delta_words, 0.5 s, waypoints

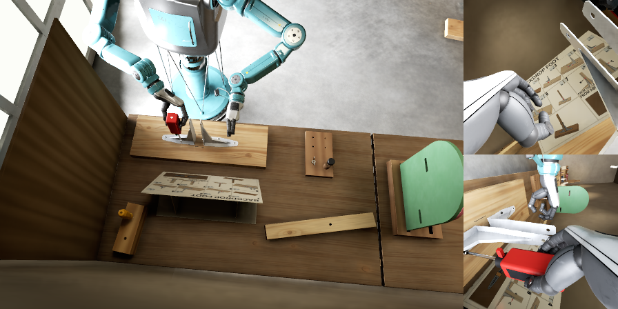R -214 1068 506, -5 71 -70, 99 -3 -11, 36, tips 15 20 125, 22 70 125, 4 71 125. L -5 1146 487, -12 70 -70, 0 71 70, 5, tips 18 -33 106, 18 -62 107, 6 -44 74. Base. Camera 1294, 1 94 33, 100 -1 0

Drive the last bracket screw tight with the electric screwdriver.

R down 5 tipaway 0 close 15t504533489i499478493m500489496 L right 0 open 1t500500500i499500500m500500500 B500500500
